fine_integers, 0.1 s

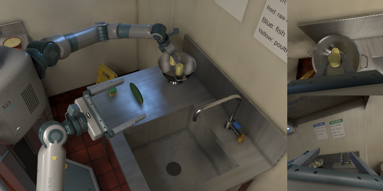R 560 67 1433, 57 82 -7, 76 -55 -35, 128. L 550 758 1063, 33 35 -88, 73 -68 0, 44. Camera 788 -433 2058, -23 63 -74, 94 35 0
55951,6655,143333,-17521,-5540,-13496,12800,54993,75796,106282,-26285,-11362,-6703,4377

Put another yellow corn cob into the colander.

55931,6657,143337,-17508,-5536,-13505,12800,54989,75786,101026,-26352,-11251,-6726,3789
